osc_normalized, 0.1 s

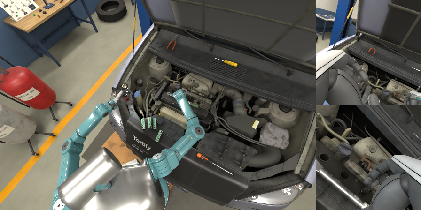R 521 -606 929, 0 1 -100, 62 -79 0, 56, tips 15 12 125, 21 80 126, 4 85 125. L 532 -236 1167, -21 -86 -46, -96 27 -7, 18, tips 18 -24 107, 17 -70 108, 7 -43 74. Base. Camera -33 -241 2006, 46 -13 -88, -38 -92 -7

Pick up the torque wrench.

[0.010, -0.025, -0.038, 0.000, 0.000, 0.000, 0.20, 0.000, 0.012, 0.000, 0.000, 0.017, 0.000, 0.000, -0.025, 0.000, 0.000, 0.000, 0.000, 0.000, 0.000, 0.000, 0.62, 0.000, 0.000, 0.000, 0.000, 0.000, 0.000, 0.000, 0.000, 0.000, 0.000, 0.000, 0.000]
